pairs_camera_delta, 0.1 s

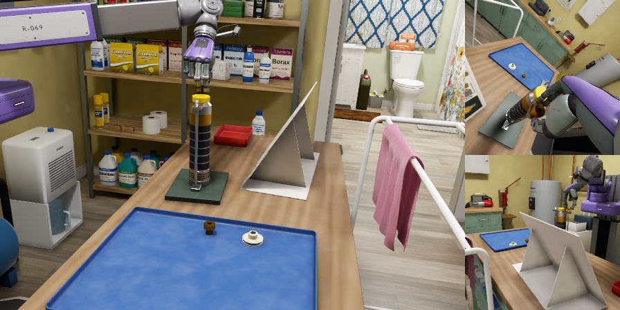R -78 -189 1144, -5 94 34, -15 33 -93, 33, tips 15 23 122, 24 71 123, 6 72 123, -9 31 78, -18 32 70. Base. Camera 503, 5 -94 -34

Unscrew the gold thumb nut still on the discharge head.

position x=+0 y=+0 z=+0 rotation rx=-0.2 ry=-0.2 rz=-0.1 grip=-8 thumb thumb_x=+0 thumb_y=+6 thumb_z=+0 index index_x=+0 index_y=-4 index_z=+1 middle middle_x=+0 middle_y=-6 middle_z=+0 ring ring_x=+0 ring_y=+0 ring_z=-1 little little_x=+0 little_y=+0 little_z=+0 | base forward=+0 left=+0 turn_left=+0.0
